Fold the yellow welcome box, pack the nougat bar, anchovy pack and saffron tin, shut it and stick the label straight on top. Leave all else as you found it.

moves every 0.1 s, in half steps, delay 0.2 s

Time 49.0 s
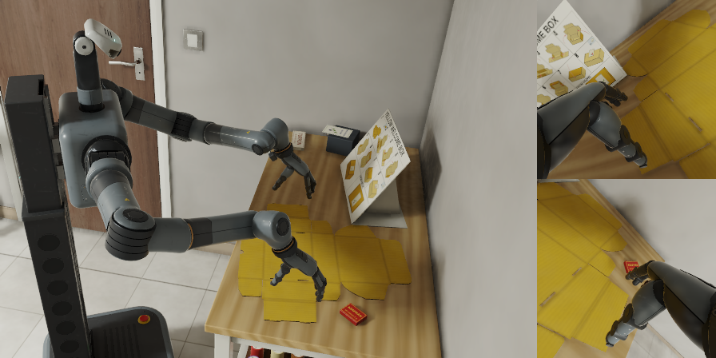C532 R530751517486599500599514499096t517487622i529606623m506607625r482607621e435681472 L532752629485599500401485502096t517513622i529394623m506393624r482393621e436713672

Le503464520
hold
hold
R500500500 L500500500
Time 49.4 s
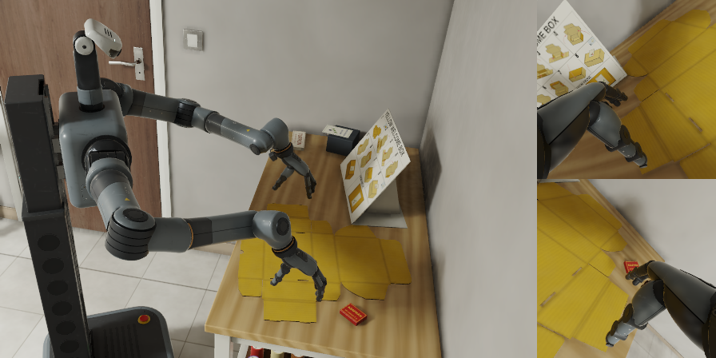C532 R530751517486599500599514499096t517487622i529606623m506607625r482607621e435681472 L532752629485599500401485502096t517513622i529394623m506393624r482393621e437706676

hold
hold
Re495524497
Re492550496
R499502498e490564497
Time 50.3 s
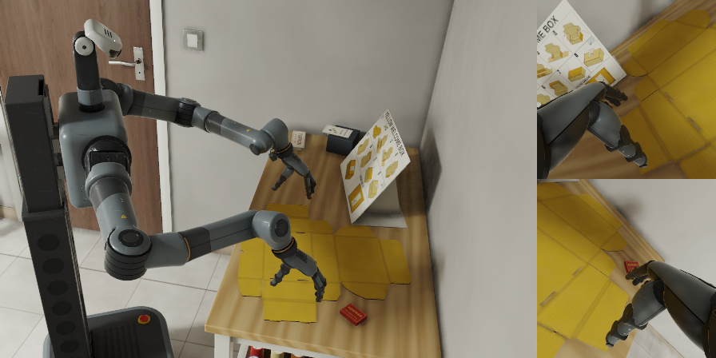C532 R530751517486599500599514499096t517487622i529606623m506607625r482607621e433698472 L532751629485599500401485502096t517513622i529394623m506393624r482393621e437706676

R500500500
hold
hold
hold
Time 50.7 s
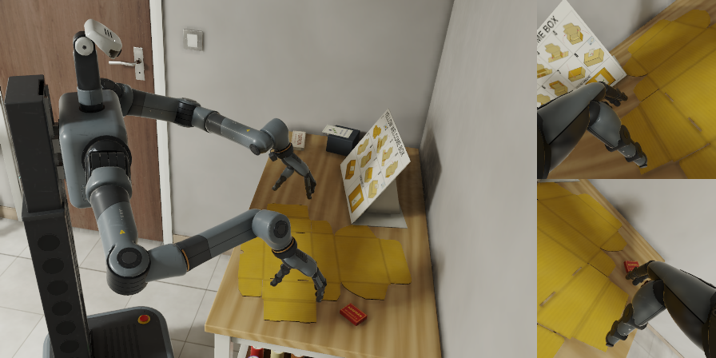C532 R530751517486599500599514499096t517487622i529606623m506607625r482607621e432707474 L532752629485599500401485502096t517513622i529394623m506393624r482393621e437706676

R512520503 L512522503
R528542506 L527544505502498499500
R533554507 L534556504
R531556506 L534558504
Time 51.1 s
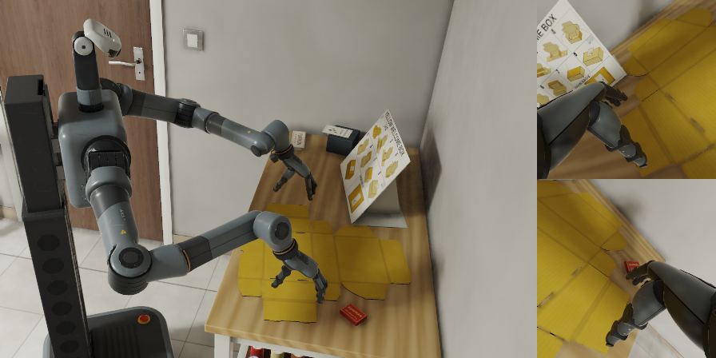C532 R533756517486599500599514499096t517487622i529606623m506607625r482607621e434709476 L534756630485599500401485501096t517513622i529394623m506393624r482393621e438707674

R521548504 L521550504
R510540503 L508542501500500497500
R501534502 L503536500
R498528501 L500530500
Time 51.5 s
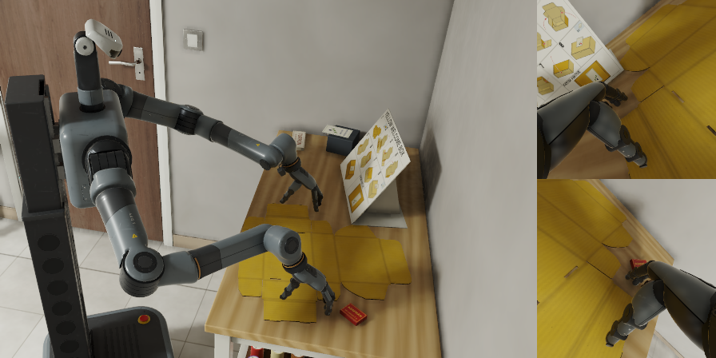C532 R538766518486599500599514499096t517487622i529606623m506607625r482607621e438714480 L539767630486599501401486501096t517513622i529394623m506393624r482393621e439710667

R498518501 L500520500
R497514500500500503500m500501500 L500508500
hold
Rm500501501
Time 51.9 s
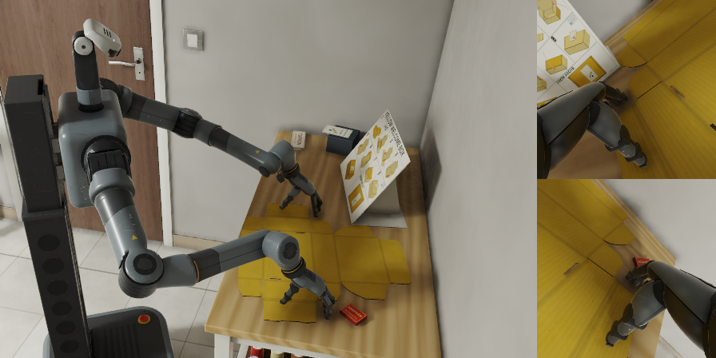C532 R538769518488599500599512499096t517487622i529606623m506607624r482607621e437716480 L539771630487599501401487501096t517513622i529394623m506393624r482393621e439711666

R497512500
R497510500
R499508498 L503504500m500500501
hold
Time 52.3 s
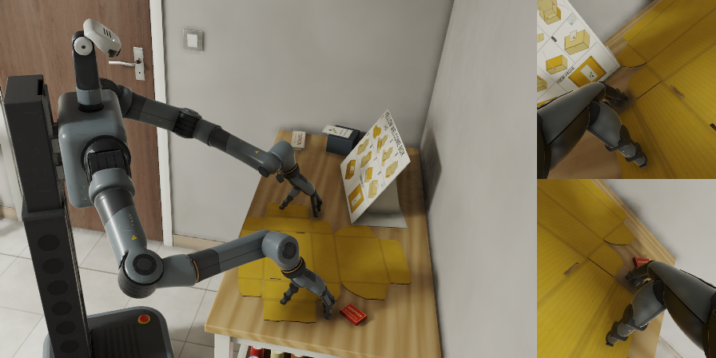C532 R538769518488599500599512499096t517487622i529606623m506607624r482607621e437716480 L539771630487599501401487501096t517513622i529394623m506393624r482393621e439712666

R500506500m500502501 L501506502
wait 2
Rm500502500
R497506500 L500506500m500499500
R480506500501502504500m500502499 L490506500500500503500
